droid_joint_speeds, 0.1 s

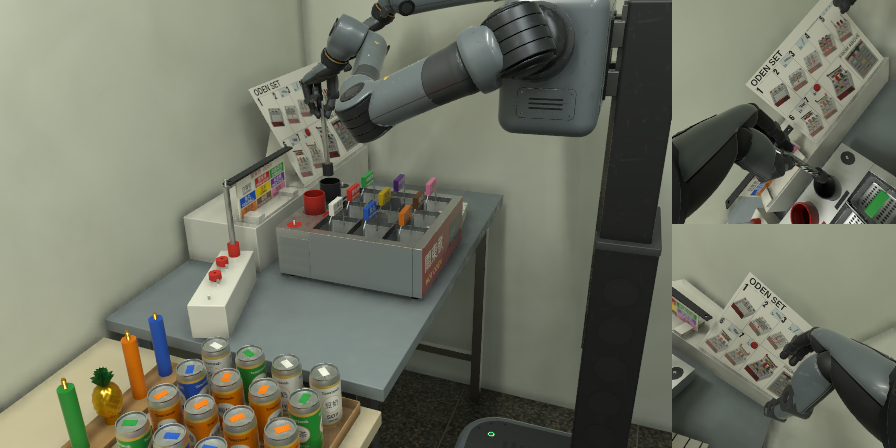R joints 45 95 -46 112 75 -54 39, 598 -390 415, -1 -1 -100, 100 -1 -1, 68, tips 16 4 123, 27 88 125, 6 89 125, -13 40 66. L joints 62 13 -56 87 30 -82 54, 601 -136 350, 0 1 -100, -94 33 0, 4, tips 17 -35 123, 24 -55 125, 6 -55 124, -13 -42 57. Torso joints 786. Base. Camera -81 1285 741, 39 -83 -40, -91 -40 -5

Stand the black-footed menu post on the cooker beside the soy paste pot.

[-0.01, -0.02, -0.01, 0.01, -0.04, 0.01, 0.03, 0.29, 0.000, 0.000, 0.000, 0.000, 0.000, 0.000, 0.000, 0.000, 0.000, 0.000, 0.000, 0.000, 0.24, -0.45, -0.30, -0.70, 0.08, 0.39, 0.12, 1.00, 0.000, 0.000, 0.000, 0.000, 0.000, 0.000, 0.000, 0.000, 0.000, 0.000, 0.000, 0.000, 0.012, 0.000, 0.000, 0.00]
